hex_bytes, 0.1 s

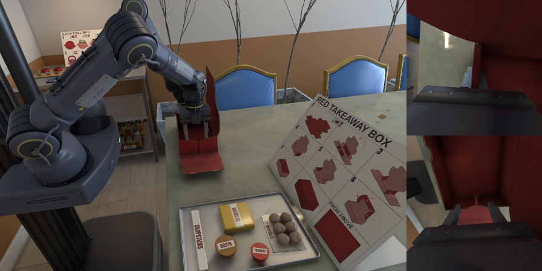R -52 484 787, 0 100 0, 99 0 14, 64. L -50 548 1015, 40 91 5, 13 0 -99, 9. Base. Camera 571, -3 52 85, 100 5 0

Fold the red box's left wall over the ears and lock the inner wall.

8008008008008008006BD7F180982F800800800EDD800800800
